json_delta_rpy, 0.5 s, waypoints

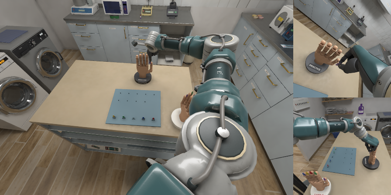R 567 -595 220, 3 -4 -100, 63 -78 5, 0, tips 15 40 124, 17 53 125, 7 45 63, -10 43 56, -22 41 51. Base. Camera 104 -62 716, 41 -44 -80, -73 -68 0

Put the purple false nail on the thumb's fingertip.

{"arm": {"position": {"x": 14.4, "y": -31.0, "z": -10.9}, "rotation": {"roll": -0.3, "pitch": -0.1, "yaw": 0.0}, "thumb": {"thumb_x": 1.8, "thumb_y": 10.7, "thumb_z": -4.2}, "index": {"index_x": 1.6, "index_y": -10.6, "index_z": -4.3}, "middle": {"middle_x": 0.0, "middle_y": 0.1, "middle_z": 0.5}, "ring": {"ring_x": -0.1, "ring_y": 0.3, "ring_z": -0.3}, "little": {"little_x": 0.5, "little_y": -0.8, "little_z": 0.2}}, "base": {"forward": 0.2, "left": 0.2, "turn_left": 0.0}}
